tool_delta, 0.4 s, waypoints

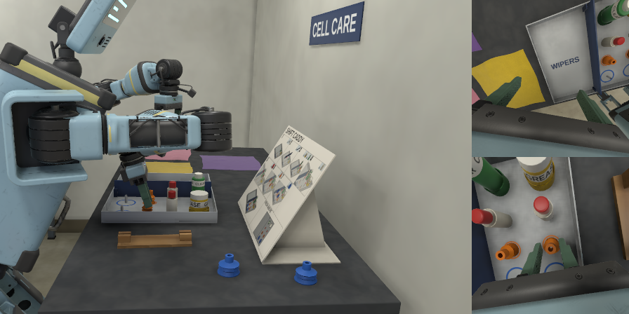R -234 414 1177, 30 95 6, 18 0 -98, 33. L -227 255 1500, 0 100 -1, -40 -1 -92, 110. Base. Camera 462, 1 22 97, 100 -5 0

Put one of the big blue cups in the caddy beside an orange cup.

R507500479500500500503 L500500500 B500500500
